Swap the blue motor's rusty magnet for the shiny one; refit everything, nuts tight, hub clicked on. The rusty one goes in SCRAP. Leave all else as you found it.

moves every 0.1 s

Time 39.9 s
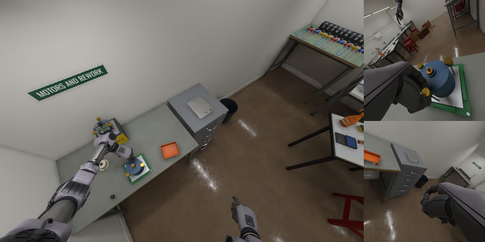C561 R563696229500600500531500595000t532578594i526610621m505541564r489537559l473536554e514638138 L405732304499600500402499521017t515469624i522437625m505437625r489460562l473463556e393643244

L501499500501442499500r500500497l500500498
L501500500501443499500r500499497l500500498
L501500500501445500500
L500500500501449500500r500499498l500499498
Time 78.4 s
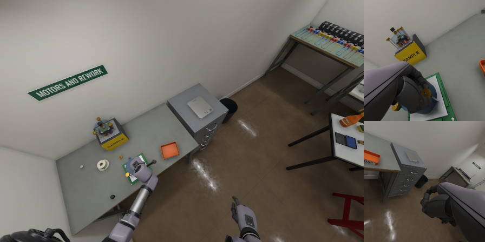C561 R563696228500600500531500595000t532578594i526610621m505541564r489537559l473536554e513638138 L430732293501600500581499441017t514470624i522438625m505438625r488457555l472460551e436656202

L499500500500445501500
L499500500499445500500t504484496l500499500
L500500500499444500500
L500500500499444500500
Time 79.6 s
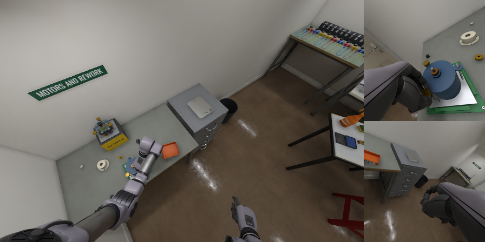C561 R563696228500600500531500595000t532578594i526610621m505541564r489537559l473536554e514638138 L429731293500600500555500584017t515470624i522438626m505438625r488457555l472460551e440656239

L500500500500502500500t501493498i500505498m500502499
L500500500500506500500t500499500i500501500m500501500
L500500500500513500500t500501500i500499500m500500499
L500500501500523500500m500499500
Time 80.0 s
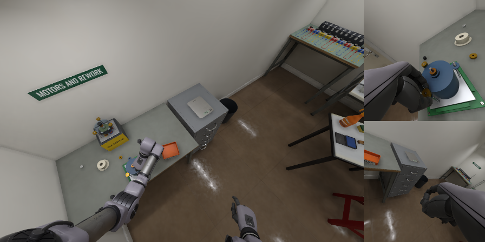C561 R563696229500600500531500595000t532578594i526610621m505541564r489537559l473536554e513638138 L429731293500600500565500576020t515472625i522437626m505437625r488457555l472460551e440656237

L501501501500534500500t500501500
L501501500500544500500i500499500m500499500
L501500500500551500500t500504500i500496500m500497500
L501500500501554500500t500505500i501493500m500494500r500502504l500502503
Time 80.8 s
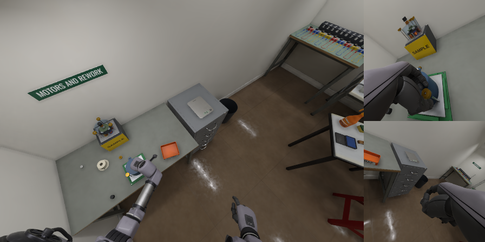C561 R563696228500600500531500595000t532578594i526610621m505541564r489537559l473536554e514638138 L430732293500600499585500447031t515476625i523430626m505430625r489459563l473462558e438657206

L501500499501555500500r500501504l500500502
L500500499501556499500
L500500499500554499500
L499499500501550499500
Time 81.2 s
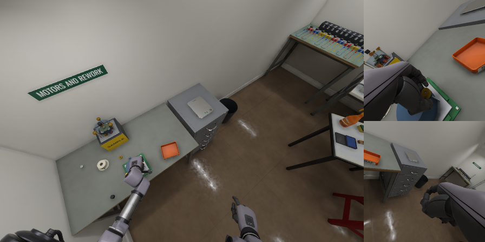C561 R562696228500600500531500595000t532578594i526610621m505541564r489537559l473536554e514638138 L430732293499600499524499403031t515476625i523430626m505430625r489460566l473462559e425654195

L500499500501548499500
L499500499500548499500
L499500500500547499500
L500499501499548498500
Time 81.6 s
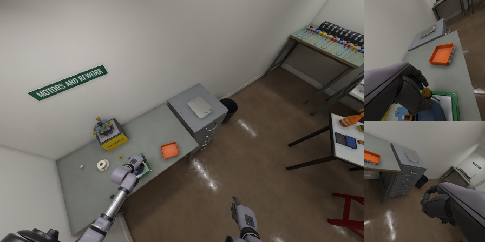C561 R563696228500600500531500595000t532578594i526610621m505541564r489537559l473536554e514638138 L430732293499600500466500406031t515476625i523430626m505430625r489460566l473462559e410651197

L500499500499551498500
L500499501499553498500
L501499500499554499500
L501498501499555499500
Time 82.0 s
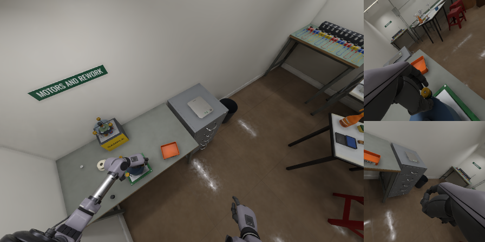C561 R562696228500600500531500595000t532578594i526610621m505541564r489537559l473536554e514638138 L430732292498600501407499463031t515476625i523430626m505430625r489460566l473462559e396648212

L500498501499555498500
L500499500498554498500
L500499500498555499500
L501499501498556500500
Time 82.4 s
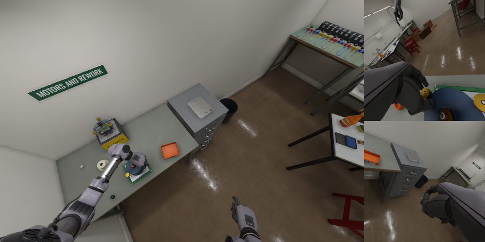C561 R563696228500600500531500595000t532578594i526610621m505541564r489537559l473536554e513638138 L429732293500600501408499538031t515476625i523430626m505430625r489460566l473462559e401650230

L500499501499556500500
L501499501499555500500
L501499500498555501500
L502498500498549501500
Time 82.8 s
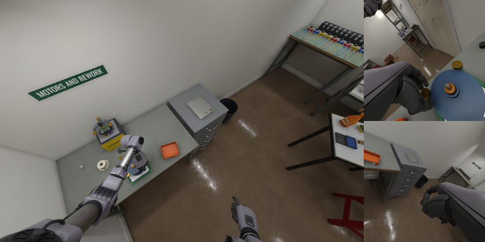C561 R563696229500600500532500595000t532578594i526610621m505541564r489537559l473536554e513638138 L429732293500600501461499592031t515476625i523430626m505430625r489460566l473462559e419653243

L501498501498538501500
L499499500499524501500
hold
hold
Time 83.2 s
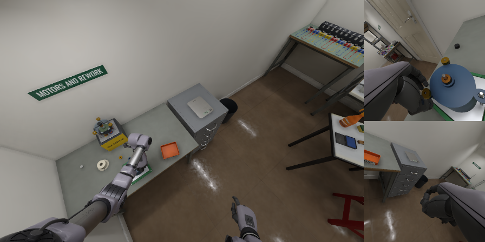C561 R563696228500600500531500595000t532578594i526610621m505541564r489537559l473536554e513638138 L429731293500600500489500599031t515476625i523430626m505430625r489460566l473462559e428654245

hold
Lt500499500i500502500
Lt500495500i499506500m500504500
Lt500494500i499507500m500505500
L500500500500499500500t500495500i499507500m500505500
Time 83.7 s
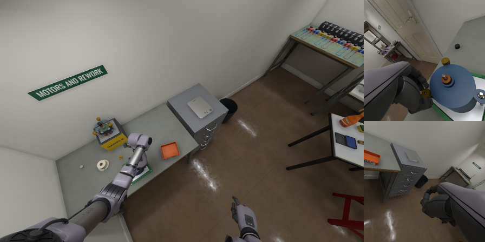C561 R563696229500600500531500595000t532578594i526610621m505541564r489537559l473536554e513638138 L429731293500600500489500599023t515472625i522435626m505433625r489460566l473462559e428654245

L500500500500497500500t500495500i499507499m500505500
L500500500500494500500t499500500i500502499m500505500
L500500500500489500500m500505500
L501500500500478500500t501493498i500506499m500501499
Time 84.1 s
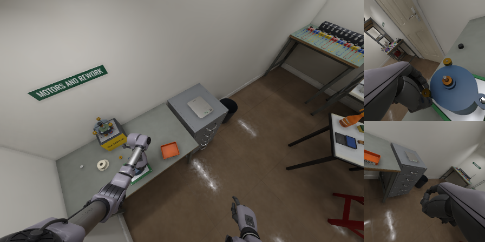C561 R563696228500600500531500595000t532578594i526610621m505541564r489537559l473536554e514638138 L429731293500600500482500598020t515472625i522437626m505437626r489460566l473462559e426654245

L500500500500466500500t502486496i499509498m500503498r500500498l500500498
L499500500500455500500t502480494i499511497m500506496r500500497
L500500500501448499500t502481494i499511496m500508496r500500497l500500497
L501500500501443499500r500500497
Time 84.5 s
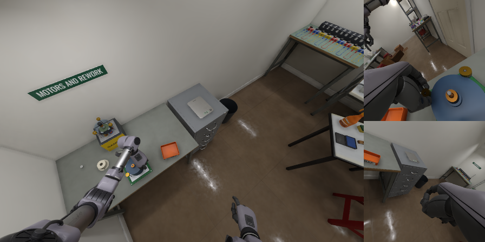C561 R563696228500600500531500595000t532578594i526610621m505541564r489537559l473536554e514638138 L429732293499600500428499570017t514469624i522439626m505437625r489460563l473462557e412653239

L501500500501443499500t503482495r500500497l500500498
L501500501500443499500r500500497l500500498
L501500501501442499500r500499497l500500498
L501500501501442500500
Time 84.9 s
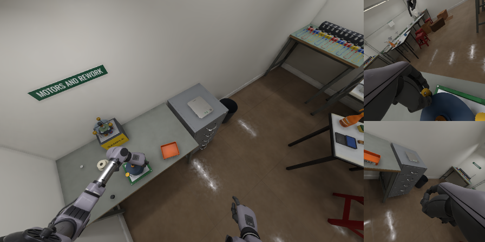C561 R563696228500600500531500595000t532578594i526610621m505541564r489537559l473536554e514638138 L430732292499600499400499497017t514469624i522439626m505437625r489460559l473462554e397649223

L501500500501442500500t503482494r500499498l500499498
L500500501501444500500
L500500501502445500500r500499498l500499498
L500500501502448500500
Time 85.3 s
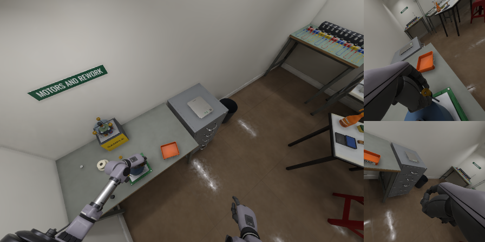C561 R563696228500600500531500595000t532578594i526610621m505541564r489537559l473536554e513638138 L430732293500600499434499425017t515469624i522438626m505437625r488458557l473461552e400649204

L500500501501451501500
L500500501501452501500r500499499l500499499
L500500501501452501500
L500500501501451501500
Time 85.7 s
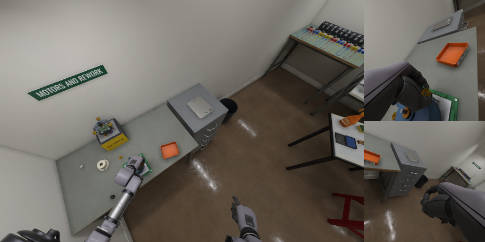C561 R563696228500600500531500595000t532578594i526610621m505541564r489537559l473536554e513638138 L430731293501600500497500400017t515469624i522438626m505437625r488457556l472460551e417652195

L500500501500448501500
L499500501500445501500
L499500501500443501500
L499500501500442501500
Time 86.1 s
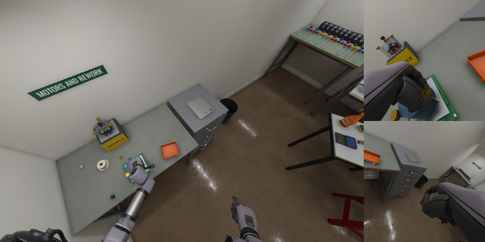C561 R563696228500600500531500595000t532578594i526610621m505541564r489537559l473536554e513638138 L430731293501600500567499425016t515469624i522438626m505437625r488457555l472460551e432655199

L499500500500442501500
L499500500499441501500
L499500500499441500500
L499500500499442500500
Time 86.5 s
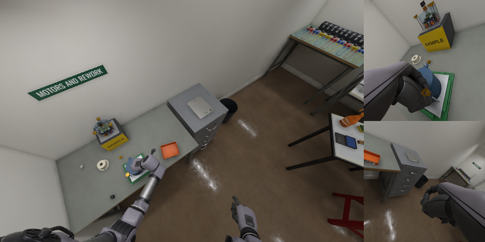C561 R563696229500600500531500595000t532578594i526610621m505541564r489537559l473536554e513638138 L430731293500600501600500497016t515469624i522438626m505437625r488457555l472460551e442658216

L499500500499442500500
L499500499498445500500
L499499499498455499500
L500499499498467499500
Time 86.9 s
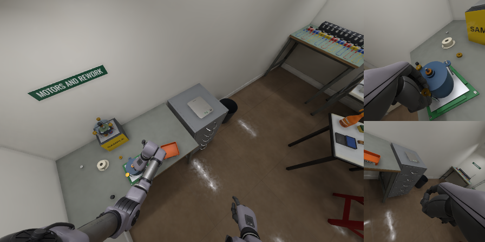C561 R563696229500600500531500595000t532578594i526610621m505541564r489537559l473536554e514638138 L429731293499600501579500562017t515469624i522438626m505437625r488457555l472460551e442657234

L500500499499483500500
L500500500499493500500
hold
hold
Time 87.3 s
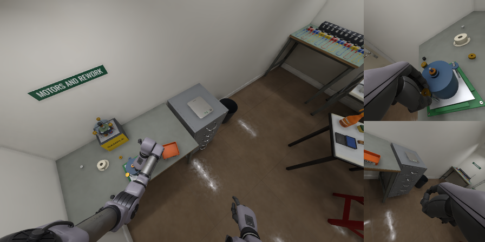C561 R563696229500600500531500595000t532578594i526610621m505541564r489537559l473536554e514638138 L429731293499600500563500578017t515469624i522438626m505437625r488457555l472460551e441656237

L501500500500505499500t503488497i499508498m500506498
L500500500500511499500t501496499i500502499m500502499
L501500500500521500500t500501500i500499500m500499500
L501500500500530500500
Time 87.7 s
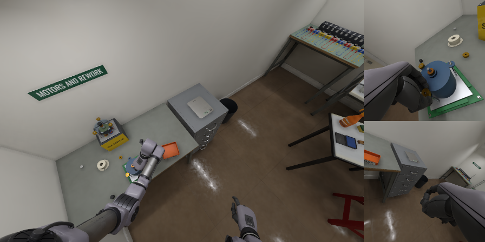C561 R562696229500600500531500595000t532578594i526610621m505541564r489537559l473536554e514638138 L429731293500600500574500567019t516470624i522437626m505436625r488457555l472460551e442657234

L501500500500541500500t499501500m500499500
L500500500501550500500i500500499m500499500
L501501499501554500500t499503500i500498500m500497500
L501501499501556500500t500505500i501492500m500493500r500501503l500501503
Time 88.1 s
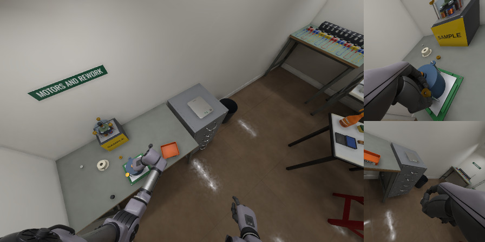C561 R563696228500600500531500595000t532578594i526610621m505541564r489537559l473536554e513638138 L430731293501600500600499507022t515472625i522435625m505434625r488457555l472460551e443658219

L500500500501555500500i501494500m500495500r500501505l501502505
L500499499501556500500m500498500r500501505l501502505
L500500499501554500500m500501500r500501506l500501505
L500500499501555500500r500501505
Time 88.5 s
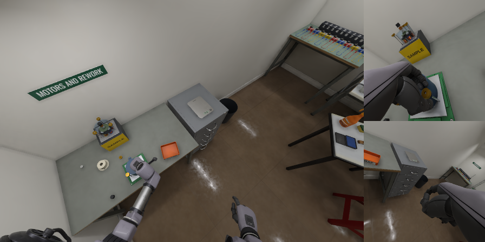C561 R563696228500600500531500595000t532578594i526610621m505541564r489537559l473536554e514638138 L430731293500600499576499435032t515476625i523430625m505429625r488459562l473463557e435656202

L500500499501556500500i500501500r500501504
L499499499501555499500l500500501
L499499500501553499500
L499499500501550499500
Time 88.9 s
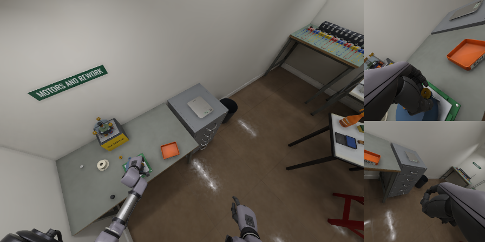C561 R563696228500600500531500595000t532578594i526610621m505541564r489537559l473536554e514638138 L430732293499600499509499400031t515476625i522430625m505430625r489460565l473462559e420653195

L500499500500548499500
L500499500500547499500
L500499501500549499500
L499499501499553499500
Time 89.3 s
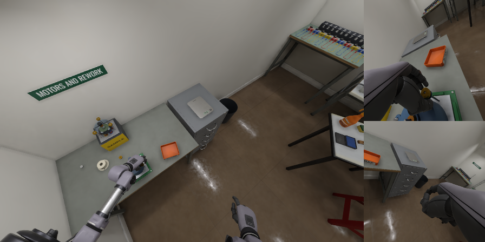C561 R563696228500600500531500595000t532578594i526610621m505541564r489537559l473536554e514638138 L430732292499600500443499418031t515476625i522430625m505430625r489460566l473462559e404650201

L500499501499553499500
L500499500499555498500
L500499500499555498500
L499498501499555499500
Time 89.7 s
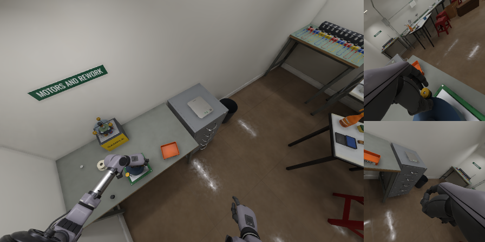C561 R562696228500600500531500595000t532578594i526610621m505541564r489537559l473536554e514638138 L429732292499600501402499480031t515476625i522430625m505430625r489460566l473462559e395648219

L500498501499555499500
L500499501498555499500
L500499501498555500500
L500499501499555500500
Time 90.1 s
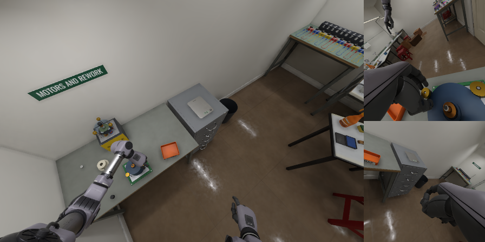C561 R563696228500600500531500595000t532578594i526610621m505541564r489537559l473536554e513638138 L429732293500600501411500546031t515476625i522430625m505430625r489460566l473462559e407652235

L501499500499556501500
L501499501499555501500
L501499501498551501500
L500499500498540501500
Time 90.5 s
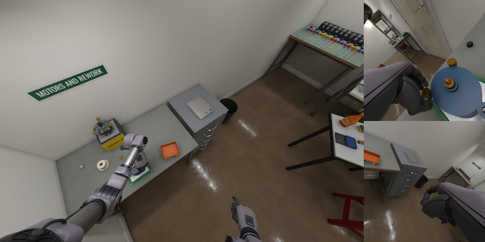C561 R563696229500600500531500595000t532578594i526610621m505541564r489537559l473536554e513638138 L429732293501600501477499597031t515476625i522430625m505430625r489460566l473462559e425654244

L500499500499527501500
L500499500500512501500
L500500500500504501500
hold
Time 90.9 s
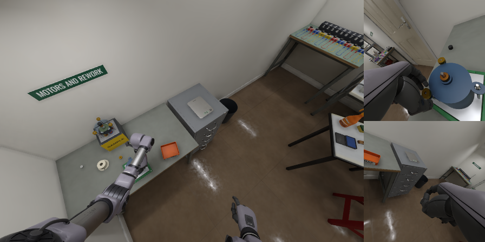C561 R563696229500600500531500595000t532578594i526610621m505541564r489537559l473536554e513638138 L429731293500600500501500600031t515476625i522430625m505430625r489460566l473462559e430654245

hold
Lt500496500i500504500m500503500
L500500500500499500500t500494500i499505500m500505500
Li499506500
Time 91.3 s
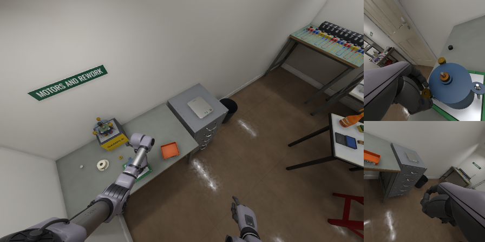C561 R563696228500600500531500595000t532578594i526610621m505541564r489537559l473536554e513638138 L429731293500600500501500600025t515473625i522434626m505433625r489460566l473462559e431654245

L500500500500497500500t500495500i499506500m500505500
L500500500500494500500t500495500i499506500m500505500
L500500500500489500500t500500499i500501499m500505500
L500500500500479500500t501496499i500504499m500501500
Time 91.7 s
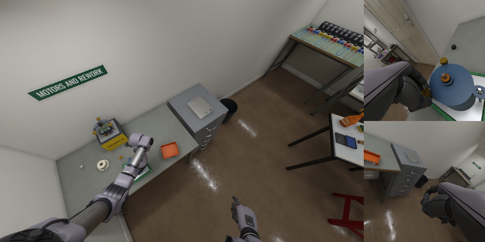C561 R563696228500600500531500595000t532578594i526610621m505541564r489537559l473536554e514638138 L429731293500600500493500600019t514471625i522437626m505437626r489460566l473462559e429654245

L500500500500469500500t502488497i499507498m500503498r500500499l500500499
L499500500500458500500t502483495i499509497m500505497r500500497l500500497
L500500500500450500500t502481494i499511496m500507496
L500500499500445499500m500507497r500500497l500500498
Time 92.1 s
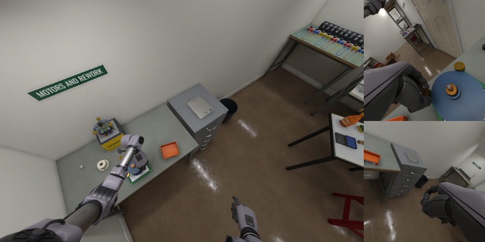C561 R563696229500600500531500595000t532578594i526610621m505541564r489537559l473536554e514638138 L429732293499600500450500586017t514469624i522438626m505437625r489460564l473462557e416653242

L500499499501445499500t503483495i499511497r500500497l500500498
L501499499501445499500l500500498
L501500500501445499500r500500497l500500498
L501500500501445499500
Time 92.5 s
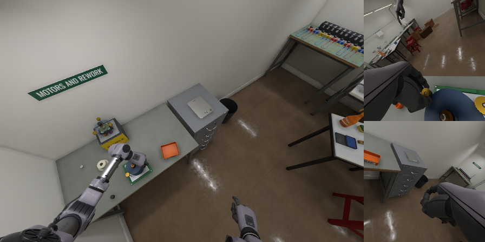C561 R562696229499600500531500595000t532578594i526610621m505541564r489537559l473536554e514638138 L429731293499600499401499517017t514469624i522438626m505438625r489460560l473462554e400650228

L501500500501445499500r500499497l500499498
L501500500501445499500
L501500500501446500500
L501500500501447500500r500499499l500499499
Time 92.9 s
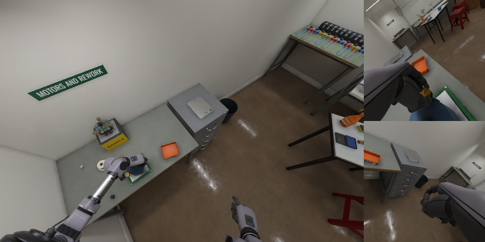C561 R562696228500600500531500595000t532578594i526610621m505541564r489537559l473536554e514638138 L430731293500600499413499451016t514469624i522438626m505438625r488459557l473462552e396648210

L501500500501448500500
L501500500501450501500
L501500500501452501500r500499499l500499499
L501500500501452502500
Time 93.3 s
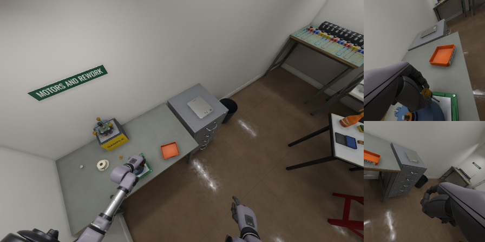C561 R563696228500600500531500595000t532578594i526610621m505541564r489537559l473536554e513638138 L430731293501600499476499403016t514469624i522438626m505438625r488457556l472460551e411651197

L501500501501453502500
L501500501501452502500
L500500501501448501500
L500500501500446501500
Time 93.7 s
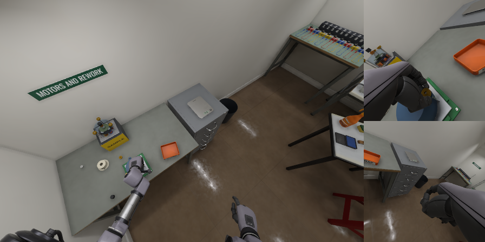C561 R563696228500600500531500595000t532578594i526610621m505541564r489537559l473536554e513638138 L430731293501600500543499410016t515469624i522438626m505438625r488457555l472460551e427654196

L500500501500445501500
L500500501500445501500
L500500501500445502500
L500499501499446502500
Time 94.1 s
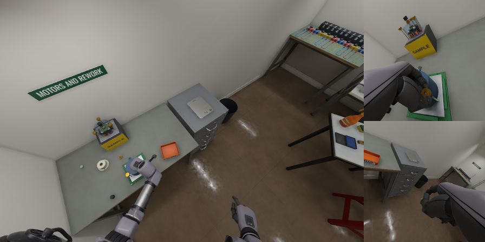C561 R563696228500600500531500595000t532578594i526610621m505541564r489537559l473536554e513638138 L430731293501600501594499465016t515469624i522438626m505438625r488457555l472460551e439657208

L500499500499445501500
L499500500499450500500
L499499500498460500500
L500499500498472501500
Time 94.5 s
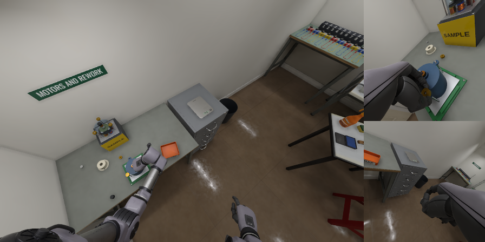C561 R563696229500600500531500595000t532578594i526610621m505541564r489537559l473536554e513638138 L430731293501600501594499533016t515469624i522438626m505438625r488457555l472460551e443658224

L500498500499486501500
L500497500t502484495i499510497m500505498
L500496500t502488497i499508498m500504499
L500496500
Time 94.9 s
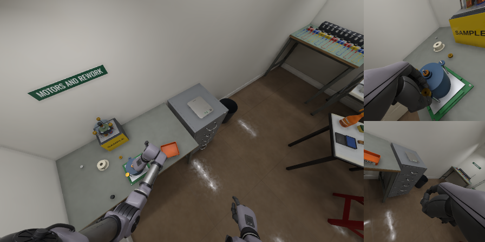C561 R563696228500600500531500595000t532578594i526610621m505541564r489537559l473536554e514638138 L429730293500600501590500545017t515469624i522437626m505438625r488457555l472460551e443657228

Li499509497
hold
hold
L499493501500503500500
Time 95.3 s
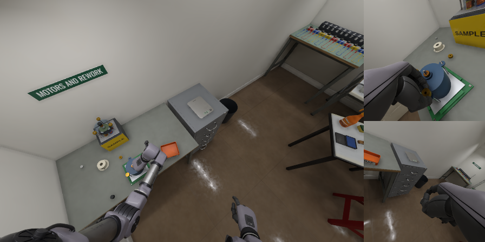C561 R563696228500600500531500595000t532578594i526610621m505541564r489537559l473536554e514638138 L429730293500600501590500544017t515470625i522438626m505438625r488457555l472460551e443657227

L496486503500509500500
L486485511500522500500
L474489519500536500500
L462493528500546500500t501486496m500504498
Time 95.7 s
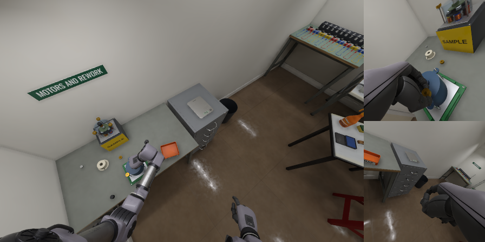C561 R563696228500600500531500595000t532578594i526610621m505541564r489537559l473536554e514638138 L426725296500600500597500524017t515470625i522438626m505438625r488457555l472460551e439658223

L456497533500551500500t501484495i499509497m500505498
L454500535500553500500t502483495i499510497m500506498
L453502535501555500500t502482494m500506497
L458509530501554500500
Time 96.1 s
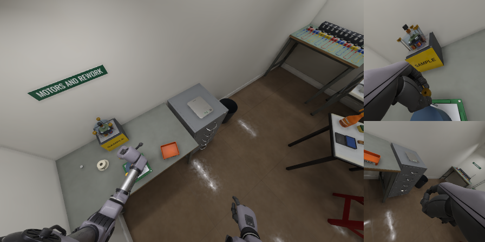C561 R563696229500600500531500595000t532578594i526610621m505541564r489537559l473536554e514638138 L406725311500600499584499445016t515469624i522438626m505438625r488457555l472460551e417656219

L466516525501553500500i499511496
L477524517501548499500
L485528511501542499500
L490530507501537499500
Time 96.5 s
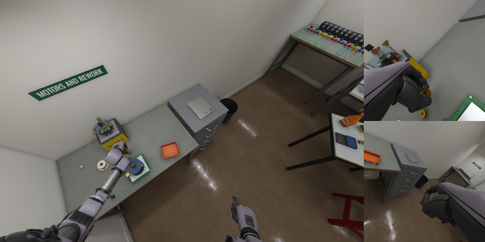C561 R562696228500600500531500595000t532578594i526610621m505541564r489537559l473536554e514638138 L396734319500600499530499405016t515469624i522438626m505438625r488457555l472460551e402651222

L494528505501531499500
L496526503501525499500
L499526500500523500500
L499525500500523501500
